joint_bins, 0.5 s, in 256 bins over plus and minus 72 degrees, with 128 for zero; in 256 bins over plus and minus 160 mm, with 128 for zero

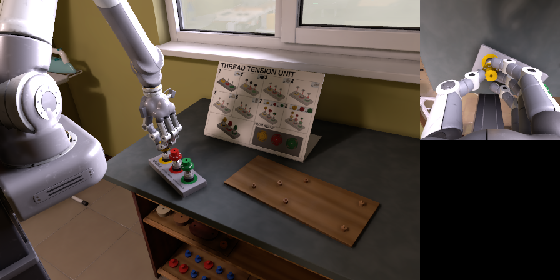R joints -37 32 -17 129 19 25 69, 435 150 862, 0 0 -100, 25 -97 0, 21, tips 0 -21 175, 30 10 175, 0 24 179, -30 11 175. Torso joints 800. Camera -31 -678 1406, 54 66 -51, 74 -67 -9

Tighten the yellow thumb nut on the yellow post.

104 135 101 128 160 139 202 10 128 128 128 128 128 128 128 127 128 128 127 128 128
